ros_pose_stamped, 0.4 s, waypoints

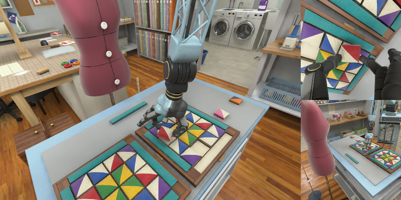R 563 -210 85, 13 -3 -99, 98 -17 14, 52, tips 0 -40 176, 30 111 167, 0 36 178, -30 111 167. Base. Camera 499 240 563, 22 -78 -58, -97 -24 -5
pose: {position: {x: 0.5631, y: -0.2104, z: 0.0852}, orientation: {x: 0.763, y: 0.643, z: 0.043, w: 0.053}}
gripper: {position: 0.0523}
thumb: {thumb_x: 0.0000, thumb_y: -0.0397, thumb_z: 0.1757}
index: {index_x: 0.0303, index_y: 0.1111, index_z: 0.1672}
middle: {middle_x: 0.0000, middle_y: 0.0359, middle_z: 0.1780}
ring: {ring_x: -0.0303, ring_y: 0.1108, ring_z: 0.1675}
base: {forward: 0.0000, left: 0.0000, turn_left: 0.000}

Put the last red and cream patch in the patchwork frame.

pose: {position: {x: 0.4556, y: -0.1980, z: 0.0844}, orientation: {x: 0.843, y: 0.532, z: 0.046, w: 0.071}}
gripper: {position: 0.0371}
thumb: {thumb_x: 0.0000, thumb_y: -0.0370, thumb_z: 0.1753}
index: {index_x: 0.0303, index_y: 0.1112, index_z: 0.1671}
middle: {middle_x: 0.0000, middle_y: 0.0314, middle_z: 0.1768}
ring: {ring_x: -0.0303, ring_y: 0.1104, ring_z: 0.1677}
